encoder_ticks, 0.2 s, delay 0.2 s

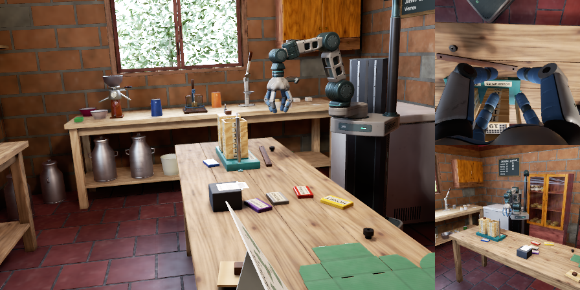R joints 7 23 10 98 0 72 -35, 537 -207 283, 0 0 -100, 100 7 0, 55, tips 0 -37 157, 37 0 157, 0 37 158, -37 0 158. Torso joints 595. Base. Camera 2250 820 567, -75 -63 -22, -63 77 -5
2131,2312,2160,3165,2051,2866,1654,55,0,-37,157,37,0,157,0,37,158,-37,0,158,595,0,0,2048

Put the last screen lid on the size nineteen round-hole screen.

2132,2311,2164,3161,2051,2867,1655,55,0,-38,157,37,0,157,0,37,157,-38,0,157,595,24,0,2073
